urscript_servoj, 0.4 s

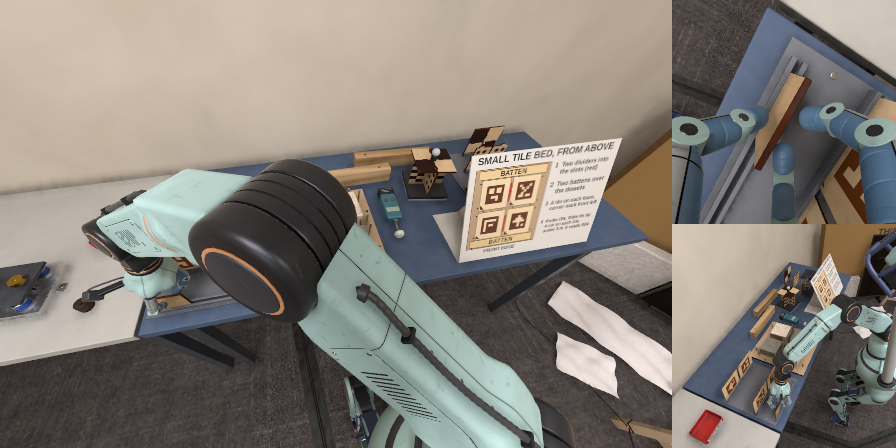R joints -53 40 76 2 45 51, 341 547 68, 0 27 -96, 100 -1 0, 28, tips 0 -22 146, 19 11 146, -19 11 146. Torso joints 212. Base. Head -12 53. Camera 49 195 627, 59 -12 -79, -20 -98 0
servoj([-0.9311, 0.6973, 1.3257, 0.0291, 0.7932, 0.8960])
rq_move(205)
set_thumb([0.000, -0.022, 0.146])
set_index([0.019, 0.011, 0.146])
set_middle([-0.019, 0.011, 0.146])
set_torso([0.212])
set_base([0.000, 0.000, 0.0000])
set_head([-0.2013, 0.9181])

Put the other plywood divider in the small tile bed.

servoj([-0.9311, 0.6975, 1.3261, 0.0290, 0.7915, 0.8962])
rq_move(219)
set_thumb([0.000, -0.018, 0.146])
set_index([0.016, 0.009, 0.146])
set_middle([-0.015, 0.009, 0.146])
set_base([0.000, 0.000, 0.0001])
set_head([-0.2043, 0.9173])
